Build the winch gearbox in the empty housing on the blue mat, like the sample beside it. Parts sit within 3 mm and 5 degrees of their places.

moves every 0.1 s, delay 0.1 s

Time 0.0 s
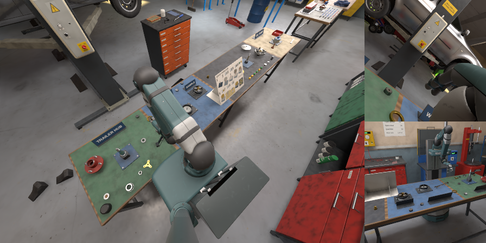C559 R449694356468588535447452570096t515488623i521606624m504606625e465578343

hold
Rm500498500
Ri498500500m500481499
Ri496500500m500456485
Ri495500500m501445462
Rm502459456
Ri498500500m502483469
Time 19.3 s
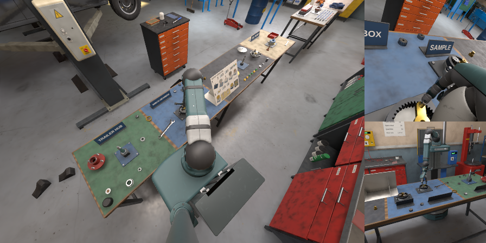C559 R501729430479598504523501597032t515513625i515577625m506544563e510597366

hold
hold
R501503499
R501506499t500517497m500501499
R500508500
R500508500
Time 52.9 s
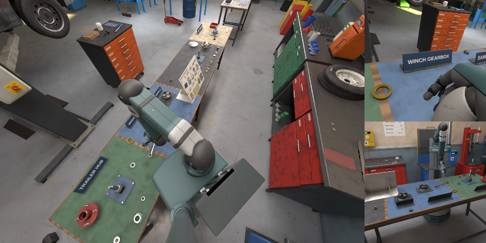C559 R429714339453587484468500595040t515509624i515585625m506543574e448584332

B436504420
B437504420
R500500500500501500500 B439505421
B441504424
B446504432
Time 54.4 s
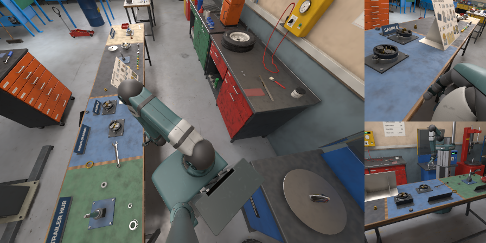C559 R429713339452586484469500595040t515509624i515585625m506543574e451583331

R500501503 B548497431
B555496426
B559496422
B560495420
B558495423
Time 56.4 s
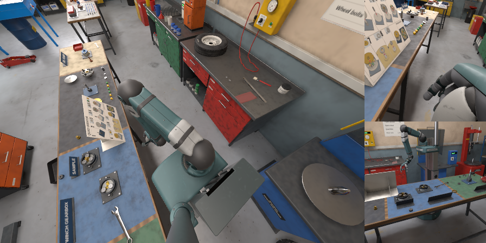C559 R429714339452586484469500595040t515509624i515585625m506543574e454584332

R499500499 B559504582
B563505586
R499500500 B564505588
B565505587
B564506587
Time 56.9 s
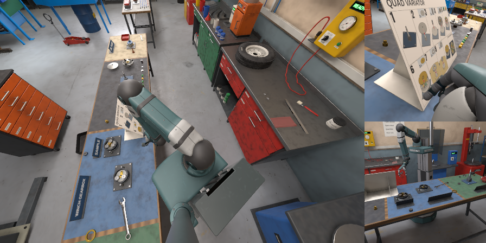C559 R429714338453587484468500595040t515509624i515585625m506543574e455583331

B562506586
B561506582
B558505574
B554504569
B550504564
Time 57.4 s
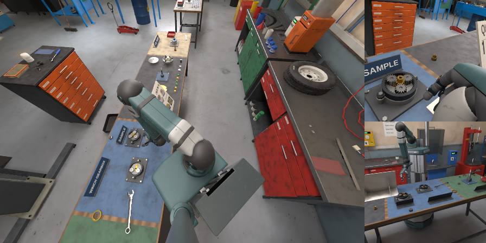C559 R429714338453587484468500595040t515509624i515585625m506543574e455583331

B544504557
B538503548
R501500500 B532502539
B525502530
B518502522
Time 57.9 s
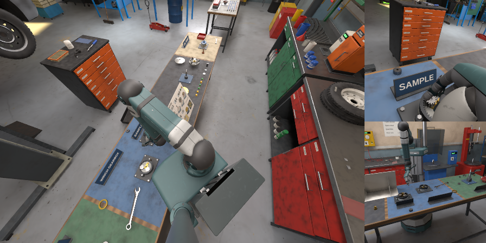C559 R429714338453587484468500595040t515509624i515585625m506543574e453583331

R501499500 B510501512
R502499500500501501500
hold
hold
hold
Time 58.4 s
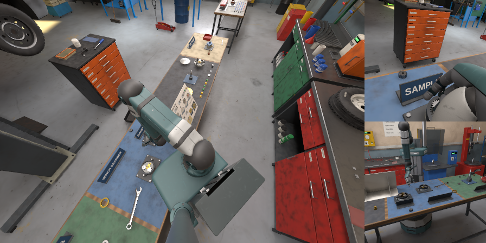C559 R429714339452586484469500595040t515509624i515585625m506543574e451584332

R499500500
hold
hold
hold
R493503507 B500500500
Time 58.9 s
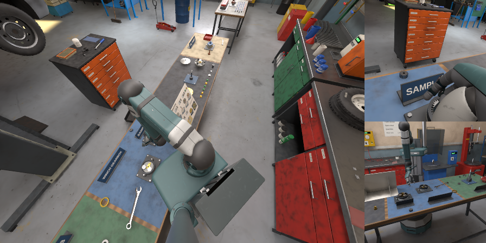C559 R429714339452586484469500595040t515509624i515585625m506543574e451583332

R485506516500501499500
R477509525499501498500
R471511531499501498500
R467512535
R467512536500501499500
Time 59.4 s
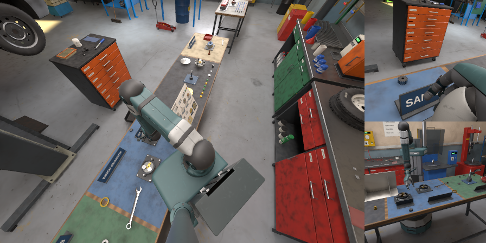C559 R418718350454587484470502595040t515509624i515585625m506543574e452585333

R467511537501501500500
R467511536
R468514536502501501500
R469517535502501502500
R472522533503501502500
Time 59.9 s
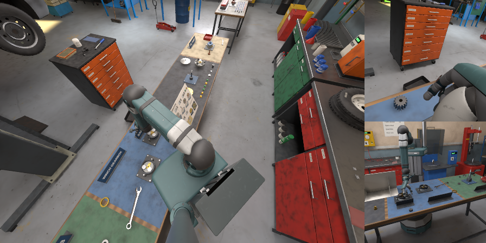C559 R400725368453587486471500596040t515509624i515585625m506543574e451593336

R476524530
R483521522502500501500
R490515515
R496509508501501501500
hold
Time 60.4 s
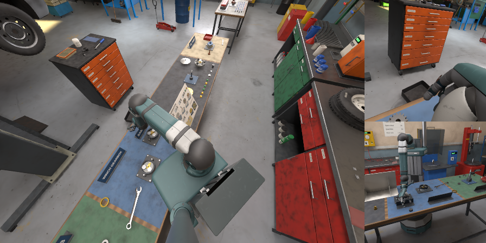C559 R390735380452587488472497596040t515509624i515585625m506543574e450609339

hold
hold
R495506498500499500500t500506500i500495500
R489513495500498500500
R485519494500497500500i500495500
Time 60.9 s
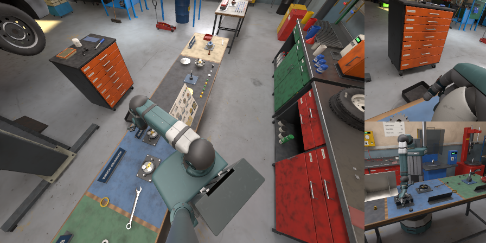C559 R388737380451587488471497596036t515511624i515582625m506543574e450611339

R484521494500497500500t500504500i500495500
R487518495t500503500i500495500
R492512497t500503500i500495500
R496506499501499501500t500504500i500495500
Rt500504500i500495500
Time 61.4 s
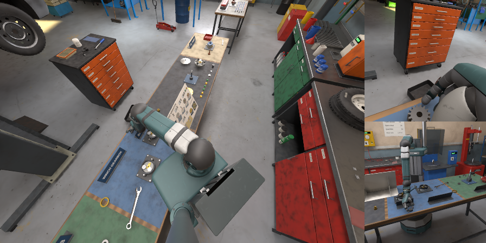C559 R382746378452587487468497595027t515517624i515575625m506543574e448622336

R500500500500500500500t500504500i500495500
Rt500504500i500495500
Rt500504500i500495500
Rt500504500i500495500
Rt499505500i500494500
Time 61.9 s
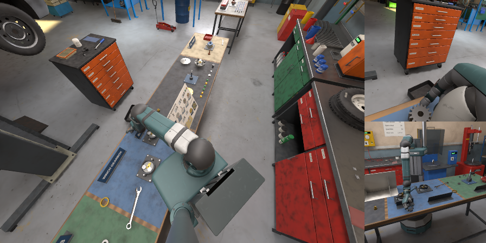C559 R382746378452587487468497595019t516522625i515568626m506543574e448623336

Rt499500500i500499500
Rt500506499i501494498
Rt501512497i502488496m500500497
R500498500t501517496i502484495
R500495500t501516496i502486496m500500497
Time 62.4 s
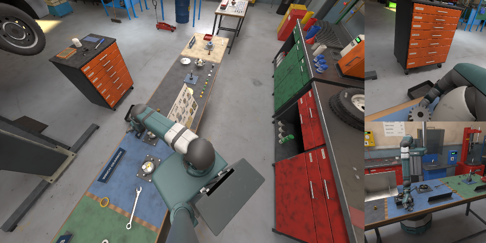C559 R382746378452587487468497595016t516524624i516565625m506543572e448623336

R500491500t501510498i501490498m500500497
R500489500t500506499i500494499m500500497
R500487500m500500497
R500487500t501508499i501492498m500500497
R500492500t501509498i501490497m500500497
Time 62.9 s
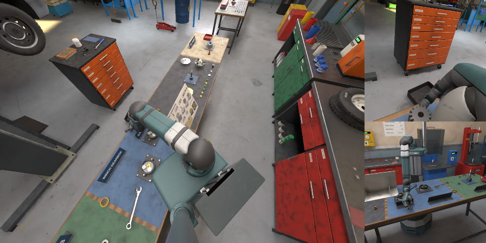C559 R382741378452587487468497595016t515524624i515566626m506544568e448618336

R500496500t502511498i502489497m500500497
Rt501513497i502488497m500500497
Rt501515496i502487496m500501498
R501499499i502486496
R503492494500499500500m500501499
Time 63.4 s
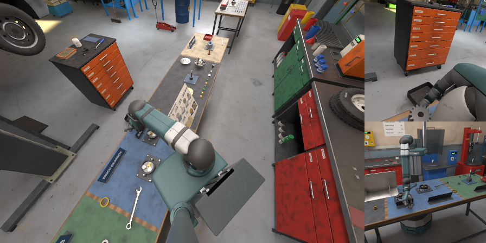C559 R382739378452587487468497595015t515525624i515566625m506544563e448616336

R506484487
R512478475500498500500
R517476464500496500500
R522479458500496500500
R525484455500496500500
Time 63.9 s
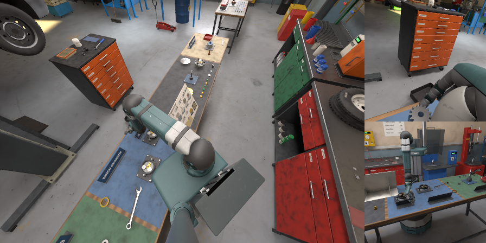C559 R388730366452587485464496593016t515525624i516566625m506545563e447604334

R528489454500496500500
R530493455500496500500
R532498456500496500500
R532500457499496500500
R533502457499496499500
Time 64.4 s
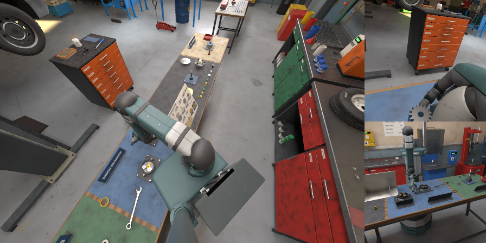C559 R404726343453586482458495590016t515525624i516566625m506545563e444595328

R533502457499495499500
R533502456500494499500
R532502457500494500500
R531501457499493500500
R531501456499493499500
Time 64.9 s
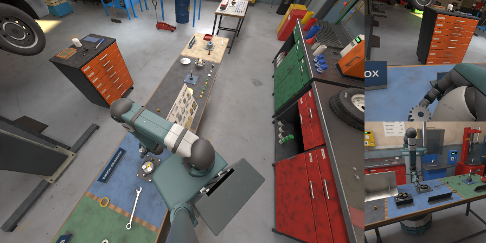C559 R422726321456587478449496586016t515525624i516566625m506545563e440598322

R530500456499492499500t503515497
R528502459499491499500
R521506470499493500500
R512510482500496500500
R505507492
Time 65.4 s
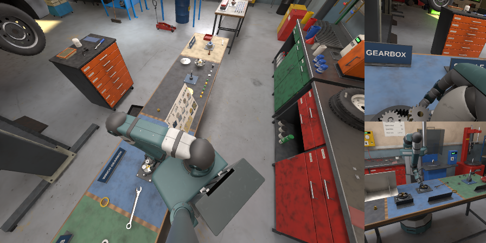C559 R435728302460587472439498579016t517525624i516566625m506545563e434607312

R501503497499499500500t501515496
hold
hold
R501500503501500500500
R501502506502500500500
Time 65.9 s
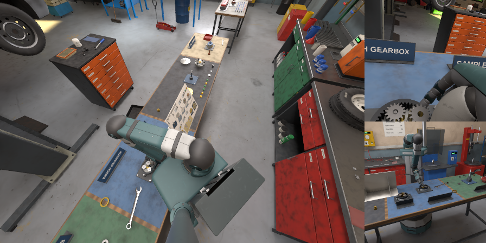C559 R436729301460587471438498578015t517525624i516566625m506545563e434610311

R501505505
R501507502
R500506500
R500504500
R501503500t500514496
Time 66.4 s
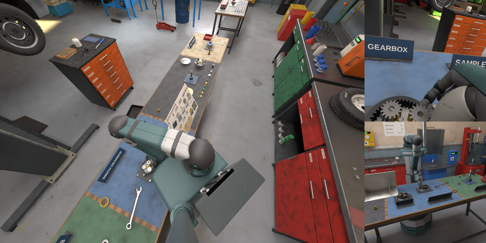C559 R436732302460588472438497578015t517525624i516566625m506545563e434613312

R501503500
R501502500
R501501500
R501501500
R501502500
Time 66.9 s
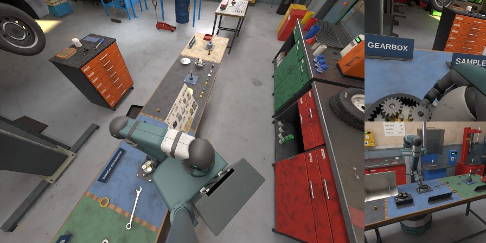C559 R437733302460588472438497578015t516525624i516566625m506545563e434614312

R500502500
R500502500
hold
hold
hold
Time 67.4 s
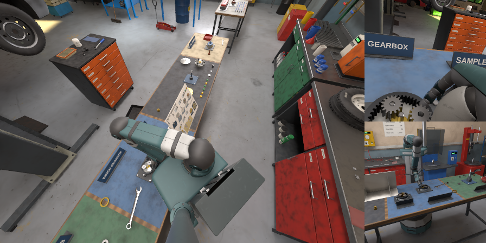C559 R437734302460588472438497578016t516525624i516566625m506545563e434615312

Rt501507498i501493498
R500501500t500499500i500499500
Rt500498500i500502500
Rt500496500i500504500
Rt500495500i500508500m500499503
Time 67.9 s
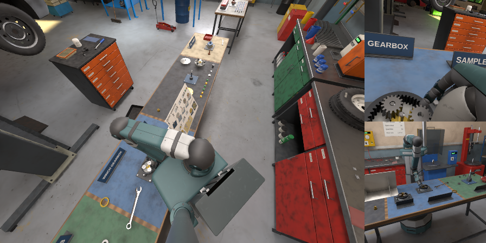C559 R437735302460588472438497578019t516522624i516567625m506545563e434616312

Ri500509500m500499507
Rt500499500i500509500m500498507
Ri499508500m500500506
R499499501t500498500i499510500m500500505
R500491505500501499500i499508500
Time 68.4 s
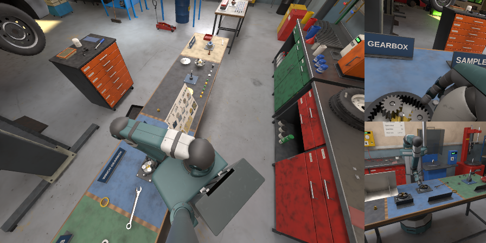C559 R437734302460588472438496578026t516519624i516576625m506543571e434616312

R499482511500503499500i500503500
R497481526500507497500i500497500
R496485541500511495500m500500501
R496489551499513494500
R496491555499512494500
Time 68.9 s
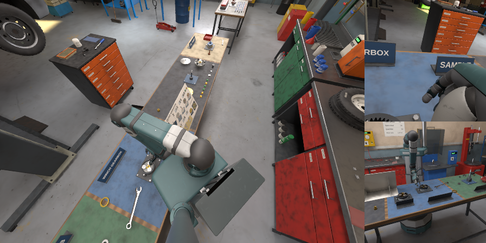C559 R435727315462590477447500585029t516516624i515578625m506543574e438604320

R496492556499511493500
R497492557498511493500
R499494557498510494500
R500495557498509494500
R501497558498508494500
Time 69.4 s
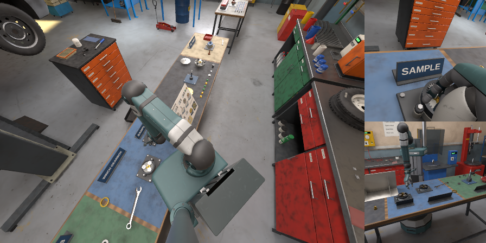C559 R434724344468593481466508594029t516516624i515578625m506543574e452588336

R503498558497508494500
R504500558497507494500
R505501558497506494500
R506502558497506495500
R507503557498506496500
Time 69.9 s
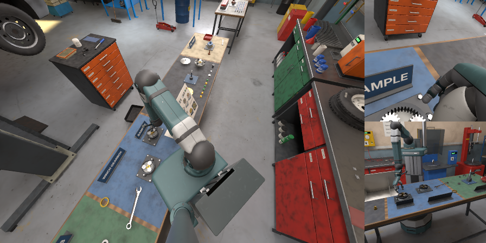C559 R435724373476595479479516596029t516516624i515578625m506543574e464583345

R508504557499505497500
R510505556501505498500
R511506556503504499500
R512507554504504500500
R512507554506504501500
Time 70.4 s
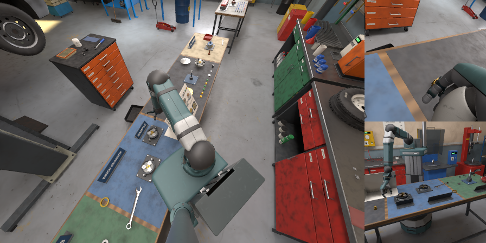C559 R439726402478596481489517598029t516516624i515578625m506543574e473590354

R513508553507503501500
R513509552509503501500
R513509549509503502500
R511507540508502502500
R508505527506501501500
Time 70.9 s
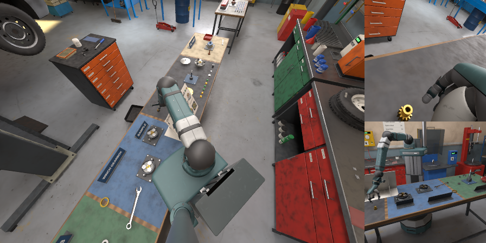C559 R445731429475597494494504600029t516516624i515578625m506543574e481603361

R505503513504501501500
hold
R501500501
hold
R499502499t499504500i500495500
R492512496500498500500
